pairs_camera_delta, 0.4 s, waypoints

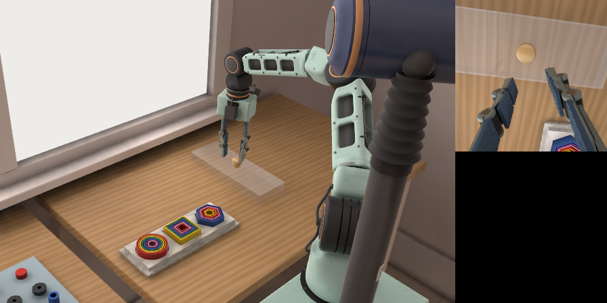R 17 0 1654, -6 85 52, 91 26 -31, 44. Base. Camera 970, 7 -85 -52

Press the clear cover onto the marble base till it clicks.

position x=+14 y=-13 z=+29 rotation rx=-0.4 ry=+6.1 rz=+3.8
